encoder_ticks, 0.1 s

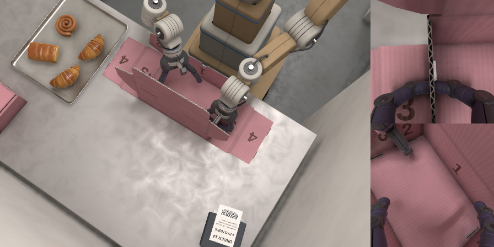R joints 24 0 -30 78 -42 -62 109, 446 -21 72, 36 35 -86, 81 -58 10, 126, tips 0 -75 146, 0 75 147. L joints 22 -7 -21 62 13 -67 98, 484 153 2, 32 -1 -95, -2 -100 0, 0, tips 0 8 129, 0 -6 129. Torso joints 667. Base. Camera 780 220 1360, -18 -12 -98, -53 85 -1
2321,2048,1702,2938,1569,1344,3293,126,0,-75,146,0,75,147,2302,1970,1815,2758,2193,1283,3167,0,0,8,129,0,-6,129,667,0,0,2048

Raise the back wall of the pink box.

2319,2072,1772,2999,1407,1310,3272,126,0,-75,146,0,74,147,2303,1968,1818,2742,2189,1290,3168,0,0,-8,118,0,19,110,667,0,0,2048
